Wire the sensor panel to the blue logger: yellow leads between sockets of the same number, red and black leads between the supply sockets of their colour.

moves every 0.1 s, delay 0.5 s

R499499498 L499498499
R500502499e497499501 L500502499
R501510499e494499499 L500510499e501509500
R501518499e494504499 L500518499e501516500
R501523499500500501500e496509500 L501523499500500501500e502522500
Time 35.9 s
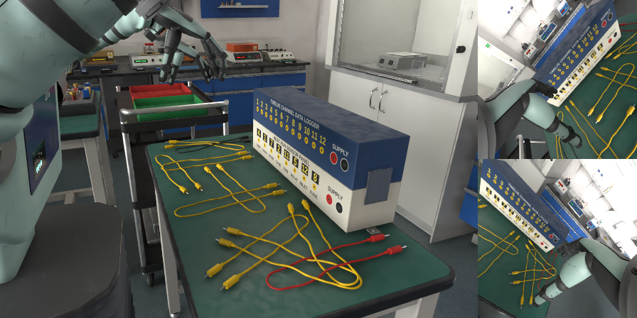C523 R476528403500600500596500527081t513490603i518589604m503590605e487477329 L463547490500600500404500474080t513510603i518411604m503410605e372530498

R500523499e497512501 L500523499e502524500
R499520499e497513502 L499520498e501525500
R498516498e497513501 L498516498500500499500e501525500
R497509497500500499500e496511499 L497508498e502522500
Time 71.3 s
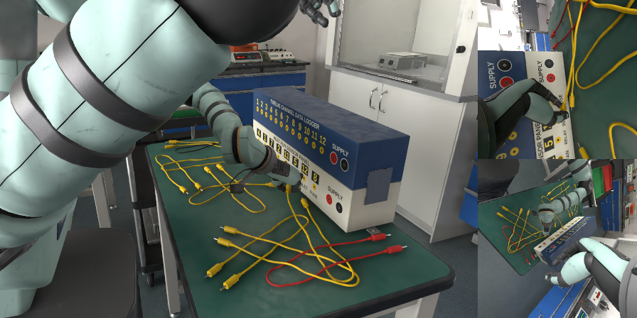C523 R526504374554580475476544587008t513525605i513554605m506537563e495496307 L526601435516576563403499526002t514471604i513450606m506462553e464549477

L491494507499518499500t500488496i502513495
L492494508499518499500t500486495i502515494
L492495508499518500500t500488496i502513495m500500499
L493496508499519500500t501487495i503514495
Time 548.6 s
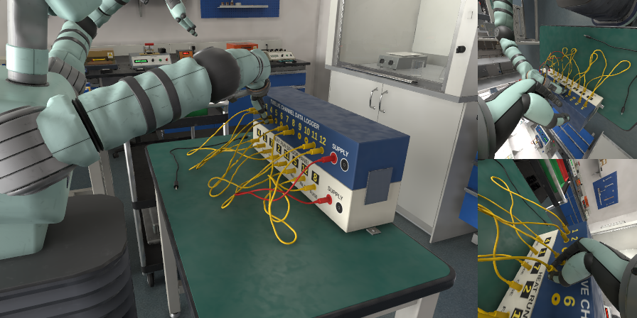C523 R515576495535594506492497600002t509529604i513549605m505538553e486528398 L462516524550571549468463587008t513475605i513446605m505464563e375513532

R504499499t502510497i502491497
R505499500t502511497i502490497
R505499500t502513496i502488496
R504499499t501515495i501488495m500500499
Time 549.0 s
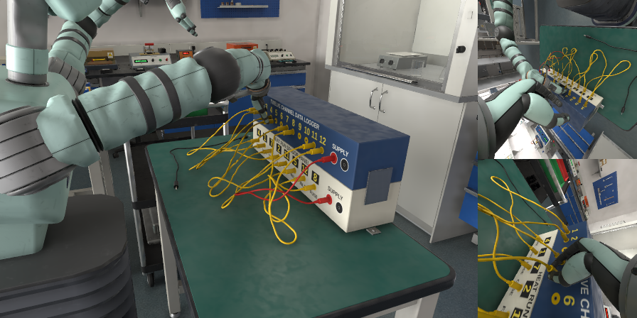C523 R515576495535594506492497600002t509529604i513549605m505538553e486528398 L462516524550571549468463587008t513475605i513446605m505464563e375513532

R504499499t501517494i501487495
Ri501487494
Rt501518493
hold
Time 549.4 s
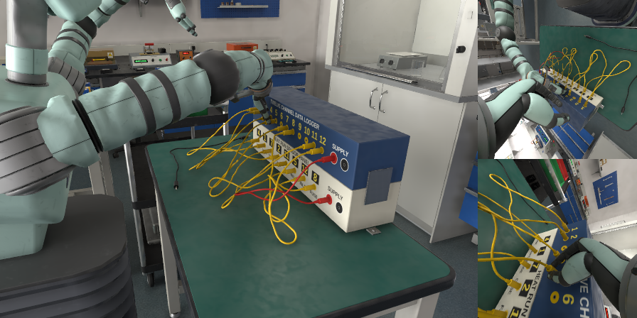C523 R517577495535594506492497600002t510529604i515548605m505538553e485529399 L462516524550571549468463587008t513475605i513446605m505464563e375513532

R502499498t501513496i502490497
R500499498t500504499i501497499
R498498498t500499500i500501500
R497498498t500498500
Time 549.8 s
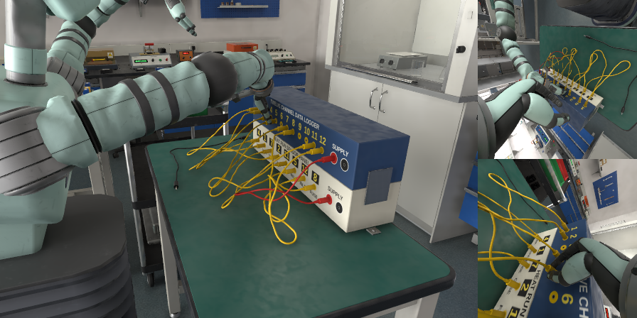C523 R517577495534594506492497600001t511529604i514547605m505538552e485530400 L462516524551571549468463587008t513475605i513446605m505464563e375513532

Ri499501500
Rt501498500i500502500
R498498498500499499500t501495500i499505500m500500501
R496499497501497497500t502495500i499506500m500500502
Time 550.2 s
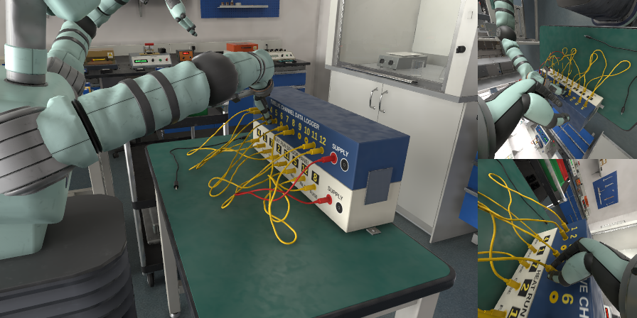C523 R517577495535594506492497600002t510529604i514548605m505538552e485529400 L462516524550571549468463587008t513475605i513446605m505464563e375512532

R495500496502496494500t502497500m500499506
R494500495503495491500m500497505
R492500495503493489500m500499506
R492500495503493490500m500501503
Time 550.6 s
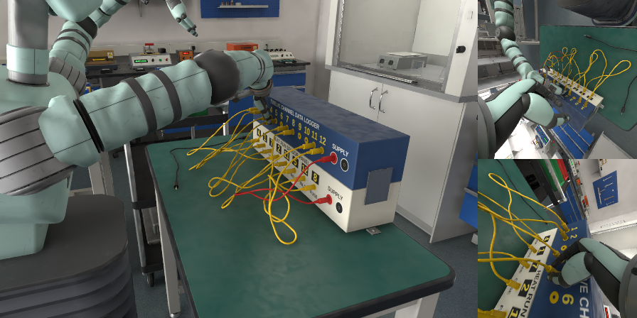C523 R517577495535594506492497600005t510526604i514550605m505538552e485529399 L463516524550571549468463587008t513475605i513446605m505464563e375513532

R493500496503495493500m500501503
R496500497501497496500
Rm500500502
R499499498500500500500
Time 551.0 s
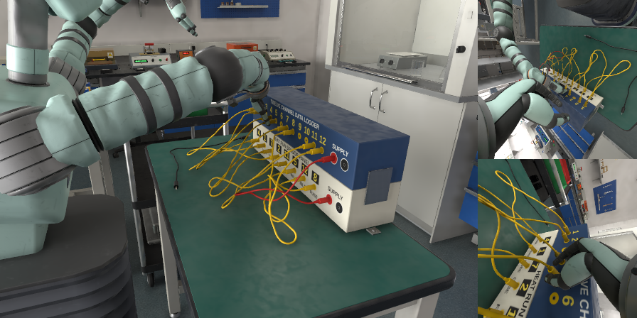C523 R516577495542590510486495599011t512522604i513556605m505536557e487526396 L462516524550571549468463587008t513475605i513446605m505464563e375513532

hold
hold
Rt500503500i500498500
Rt501504499i501497499
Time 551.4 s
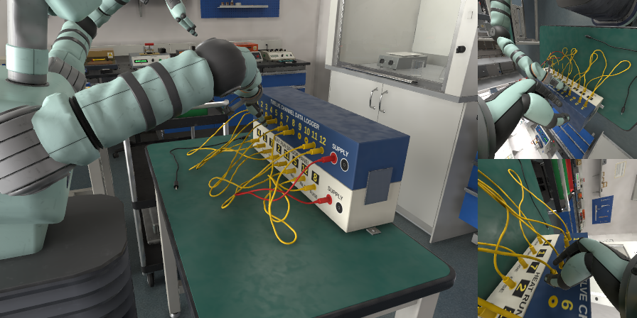C523 R514577494552584517478495597012t512522604i513556605m505536561e488524393 L462516524550571549468463587008t513475605i513446605m505464563e375513532

Rt500502500i500499500
Rt500503499i500497499
Rt501509498i501491498m500500498
Rt500500501i500500501m500500501
R499498498t500501500i500499500m499500500
R499497499t499495501i499505501m500500501
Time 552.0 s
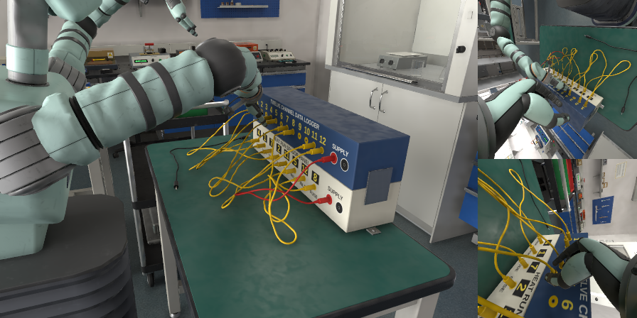C523 R514578494551584517478495597008t513525604i513554605m505537562e488524393 L462516524550571549468463587008t513475605i513446605m505464563e375513532

R499496499t500497501
R499496498
R499495498
R498494498
R496492497
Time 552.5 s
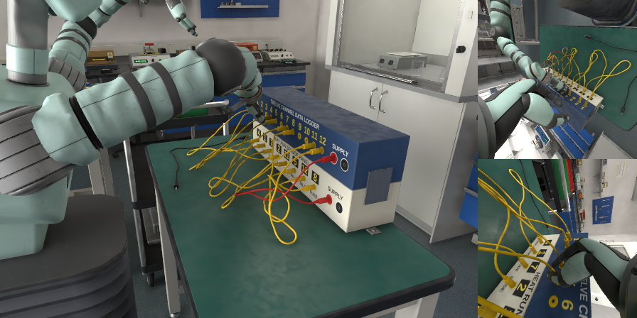C523 R514577494551584516478495597004t513528604i513551605m505536562e488524393 L462516524550571549468463587008t513475605i513446605m505464563e375513532

R495490497
R496491497
R497494497
R498496498
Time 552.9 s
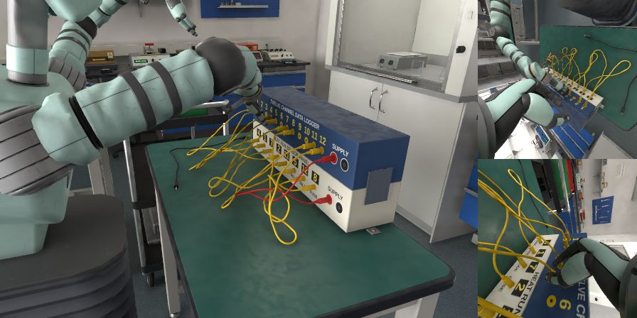C523 R514576494551584517477495597008t513525605i513554605m505537562e488523393 L462516524550571549468463587008t513475605i513446605m505464563e375513532

hold
hold
hold
R501501499
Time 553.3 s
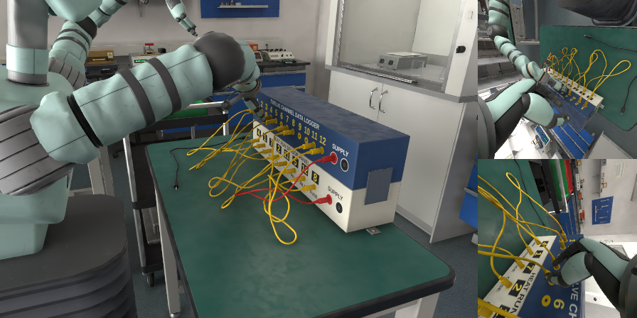C523 R512573493552584516478495597008t513525605i513554605m505537562e487521393 L462516524550571549468463587008t513475605i513446605m505464563e375513532

R504503499
R504506499501499499500
R502508499
R501507499
R500504498500500500500
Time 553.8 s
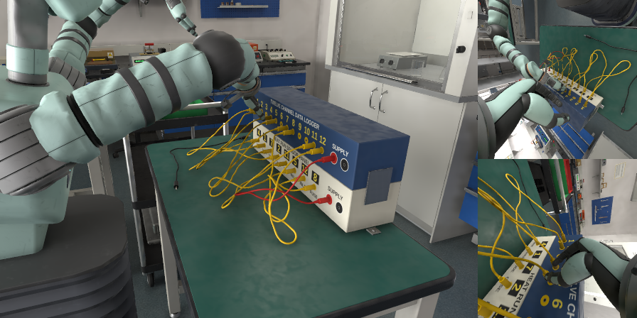C523 R512573493551584516478495597008t513525605i513554605m505537562e487521392 L462516524550571549468463587008t513475605i513446605m505464563e375513532

R499501498
hold
hold
Rt500507500i500496501
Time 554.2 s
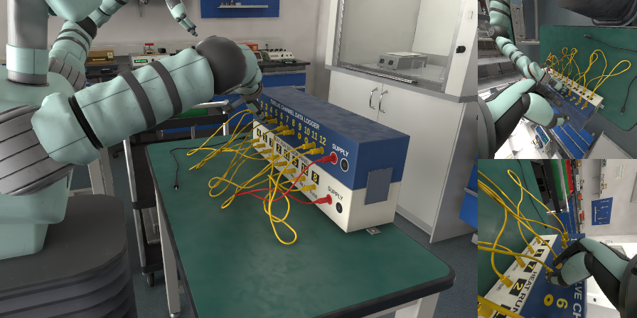C523 R514576494552584518477494597008t513525605i513554605m505537562e488523393 L462516524550571549468463587008t513475605i513446605m505464563e375513532

hold
Rt500507500i501495500
Rt500506499i501492499
Rt500501499
Rt500502499i500496500
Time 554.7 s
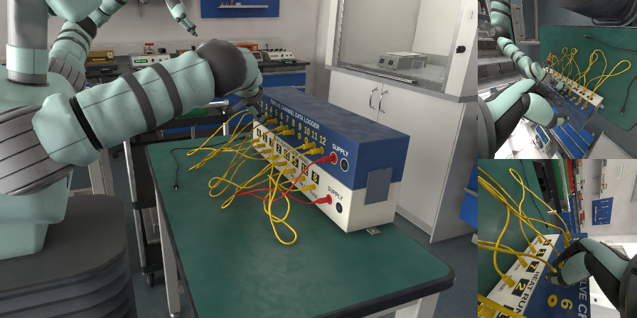C523 R514577494552584517477494597008t513525605i513554605m505537562e488524393 L462516524550571549468463587008t513475605i513446605m505464563e375513532

Rt501507498i501495498
R499499498t501512497i502491497m500500498
Rt501514496i502489495m500500497
hold
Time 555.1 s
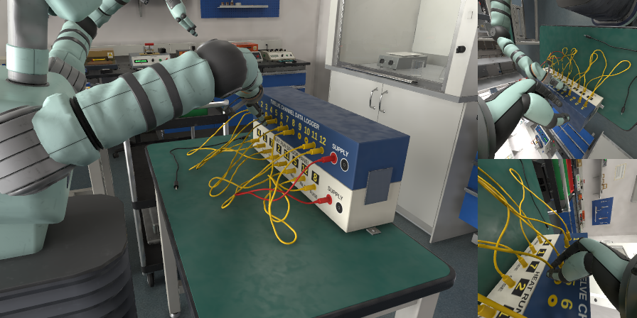C523 R514577494552584517477494597000t513531605i513549606m505537562e488524393 L462516524550571549468463587008t513475605i513446605m505464563e375513532

Rt501513495i502488495m500500497
hold
Rm500500497
hold
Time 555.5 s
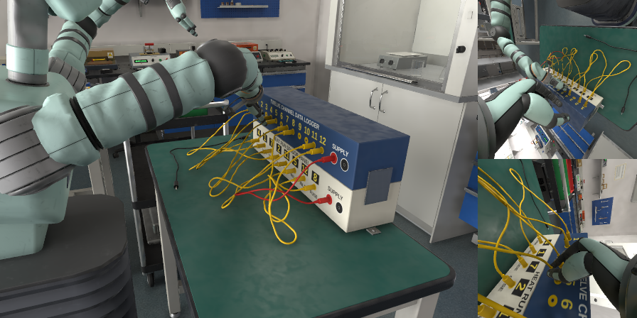C523 R514577494552584517477494597000t513532605i514547606m505537561e488524393 L462516524550571549468463587008t513475605i513446605m505464563e375513532

hold
Rm500500498
R499498499499501501500
R500496500498502504500
R501496500499502505500m500501498
R503498500500501503500
R505498500
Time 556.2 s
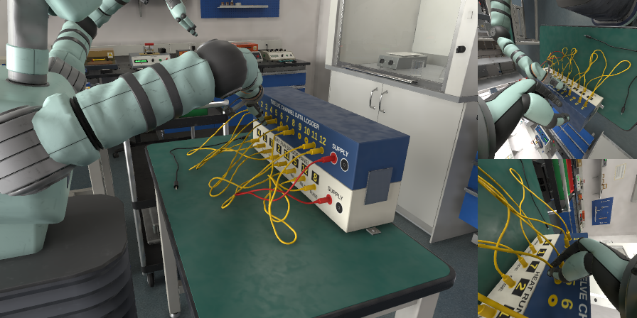C523 R514577494552584517477494597000t513533605i514547606m506537556e488524393 L462516524550571549468463587008t513475605i513446605m505464563e375513532

R507498501500500500500
R508499501
R508500500
R507500500
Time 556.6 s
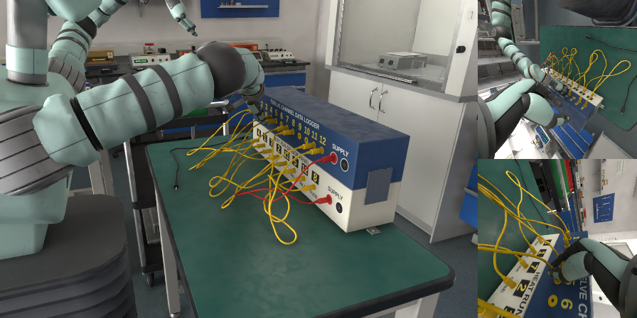C523 R514577494548587515479495598000t513533605i515547606m506537554e488525394 L462516524550571549468463587008t513475605i513446605m505464563e375513532

hold
hold
hold
R503500499
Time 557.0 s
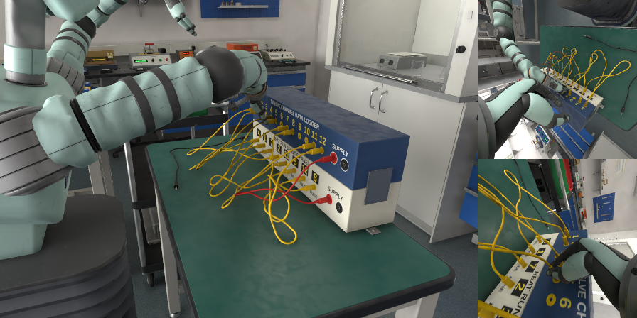C523 R516577495547587515479495598000t514532605i515546605m506538553e488527395 L462516523551571549468463587008t513475605i513446605m505464563e375513532

R500500498
R498499497
R496499497
R497499497
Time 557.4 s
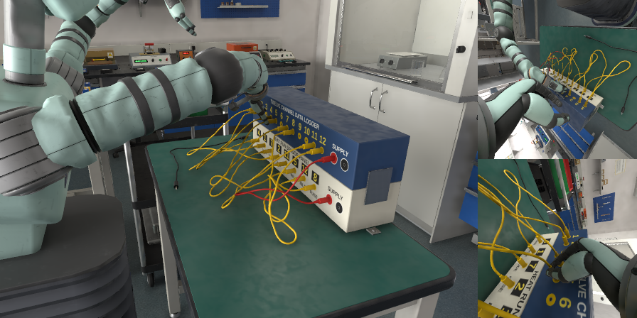C523 R516577495547587515479495598000t515532605i515546605m506538553e488528396 L462516524551571549468463587008t513475605i513446605m505464563e375512532

hold
hold
R498498498
Rt501513496i501489496 L500499499
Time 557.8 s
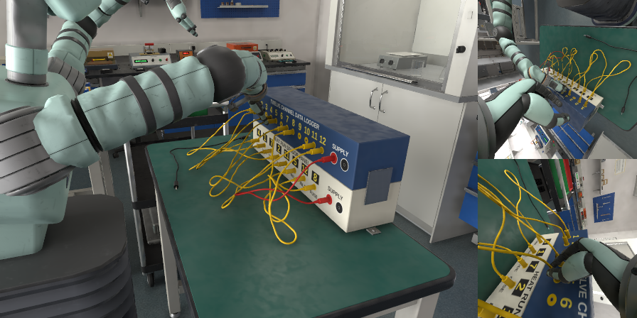C523 R515577495547587515479495598000t513532605i515546605m506538553e488527395 L463516524550571549468463587008t513475605i513446605m505464563e375513532

Rt501508497i500493497m500500502 L502504501
Rt501499499i499501499m500499505 L504510504499499500500
Rt501493500i499506500m500500506 L508520510497498500500
Rt501492500i499507500m500500503 L512528515496498500500
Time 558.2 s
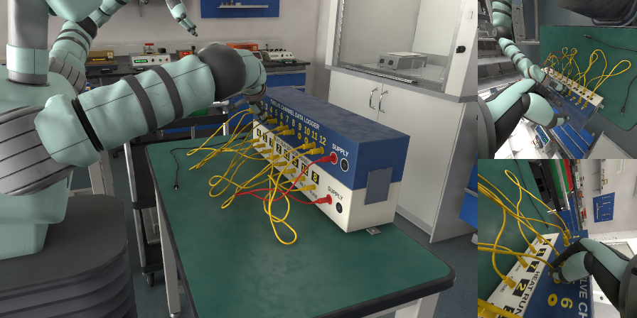C523 R515577494547587515479495598000t512532605i515546605m506538553e488526394 L462516524550571549468463587008t513475605i513446605m505464563e375513532

Ri499506500m500500502 L515535518495498500500
R499498498t500497500m500500502 L516538519495497500500
R498495497i500501500 L517539519495497499500
R496490497m500500502 L517539519495497499500
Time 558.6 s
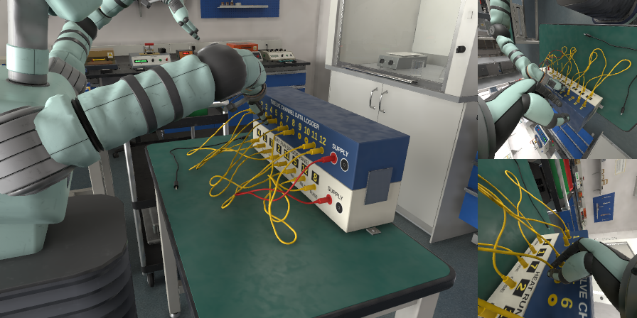C523 R515577494547587515479495598000t512531604i513548605m506537556e488526394 L464520525550572548467464587008t513475605i513446605m505464563e375513532

R493484495 L517539520495497499500
R491478491499500500500 L517539520495497499500e516501502
R492472485497500500500m500500501 L517540519495497500500
R494468479496499499500 L517539519495497499500
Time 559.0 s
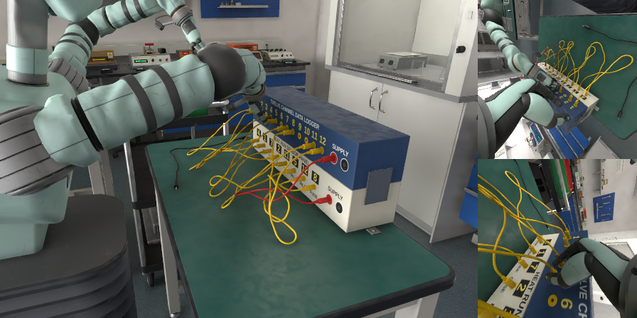C523 R515577494547587515479495598009t513525604i513554605m506537560e488526394 L471537534548576544464471589008t513475605i513446605m505464563e375517534

R497464472494498499500 L517539519495497499500
R498462468493498499500 L517539520495497499500
R499463466493498499500 L517539519495497499500
R499464464492498499500 L517539519495497499500
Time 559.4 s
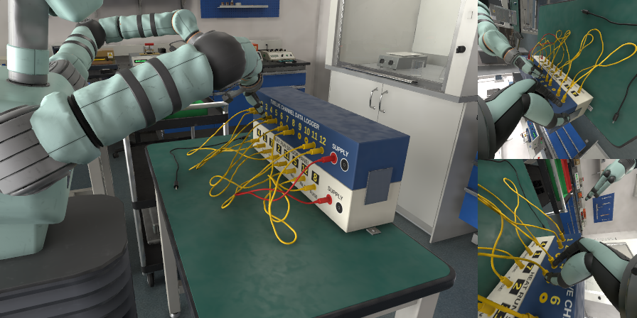C523 R512569492547587514479496598009t513524604i513554605m506537561e487521392 L480555543546579540459479589008t513475605i513446605m505464563e380518535

R500464463492498499500 L516540518495497499500
R500465462492498499500 L515541517495497498500
R499466461492499499500 L513539514496497498500
R499467461492499499500 L511534511496497499500
